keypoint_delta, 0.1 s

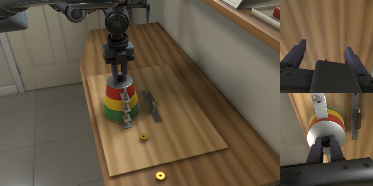R -69 504 746, -1 100 0, 96 1 28, 20. L -8 554 1395, 0 100 0, 99 0 -11, 94. Base. Camera 673, 0 61 79, 100 0 0

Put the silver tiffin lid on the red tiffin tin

R500502500486499496514499504 L500500500 B500500500
